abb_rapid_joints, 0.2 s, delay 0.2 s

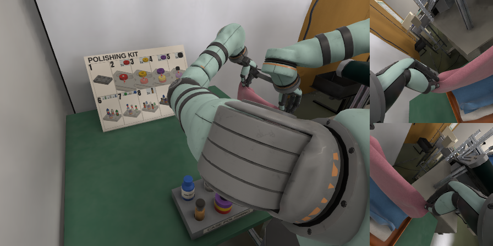R joints 117 14 -100 81 -128 117 -75, 475 38 176, 0 0 -100, 54 -84 0, 0, tips 13 35 103, 14 46 105, 4 44 104. L joints 70 35 -31 66 96 -88 6, 648 135 189, 0 0 -100, -64 77 -1, 0, tips 13 -31 104, 20 -41 105, 4 -42 104. Torso joints 243. Base. Camera -112 296 532, 81 8 -58, 9 -100 0
T_ROB_R: MoveAbsJ [117.3,13.8,-100.3,81.2,-127.6,116.6,-74.8], vmax, fine, tool0;
T_ROB_R: g_MoveTo 0.0;
T_ROB_R: Set_thumb [12.7,34.8,102.9];
T_ROB_R: Set_index [14.1,46.4,105.1];
T_ROB_R: Set_middle [3.7,43.8,103.7];
T_ROB_L: MoveAbsJ [70.5,35.4,-31.4,66.1,96.3,-88.5,6.1], vmax, fine, tool0;
T_ROB_L: g_MoveTo 0.0;
T_ROB_L: Set_thumb [12.9,-30.5,103.8];
T_ROB_L: Set_index [20.3,-40.7,104.7];
T_ROB_L: Set_middle [4.2,-41.8,103.6];
Set_torso [243.3];
Set_base [0.0,0.0,0.0];

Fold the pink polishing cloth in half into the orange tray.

T_ROB_R: MoveAbsJ [118.1,11.5,-99.9,79.3,-126.9,117.4,-74.9], vmax, fine, tool0;
T_ROB_R: Set_thumb [14.9,49.8,96.5];
T_ROB_R: Set_index [16.4,32.9,99.5];
T_ROB_R: Set_middle [4.0,40.1,101.8];
T_ROB_L: MoveAbsJ [69.2,37.4,-30.8,68.4,97.5,-89.3,6.6], vmax, fine, tool0;
T_ROB_L: Set_thumb [15.2,-48.7,96.2];
T_ROB_L: Set_index [15.9,-28.8,98.8];
T_ROB_L: Set_middle [4.2,-38.4,101.9];
